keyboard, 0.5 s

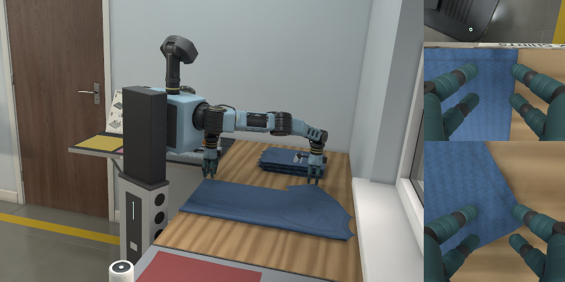R 526 734 1818, 0 100 0, 26 0 97, 33, tips 19 -24 131, 19 25 132, -19 24 131, -19 -25 131. L 25 733 1840, 0 100 0, 27 0 96, 32, tips 19 24 131, 19 -24 131, -19 -25 131, -19 25 131. Base. Camera 779, 1 30 96, 100 -5 0

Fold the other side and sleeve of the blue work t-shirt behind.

R> d4 f14 L> a1 f14 x1
